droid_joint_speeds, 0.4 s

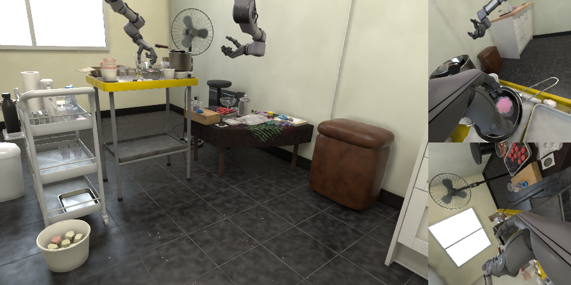R joints 9 -1 67 89 -79 52, 441 1 987, -9 85 51, 43 50 -76, 58, tips 15 11 125, 24 83 126, 5 83 125, -11 40 66, -27 38 60. L joints -14 44 81 86 -75 -81, 247 441 860, -24 -9 -97, -40 92 1, 62, tips 15 -8 124, 24 -85 125, 5 -85 125, -11 -40 66, -27 -37 59. Torso joints 638. Base. Camera -1211 -702 1009, 85 39 -34, 43 -90 4

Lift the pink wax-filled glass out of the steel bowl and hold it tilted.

[0.00, 0.00, 0.00, 0.00, 0.00, 0.00, 0.40, 0.000, 0.000, 0.000, 0.000, 0.000, 0.000, 0.000, 0.000, 0.000, 0.000, 0.000, 0.000, 0.000, 0.000, 0.000, 0.02, -0.05, -0.04, 0.00, -0.04, -0.08, 0.36, 0.000, 0.000, 0.000, 0.000, 0.000, 0.000, 0.000, 0.000, 0.000, 0.000, 0.000, 0.000, 0.000, 0.000, 0.000, 0.000, 0.000, 0.000, 0.000]
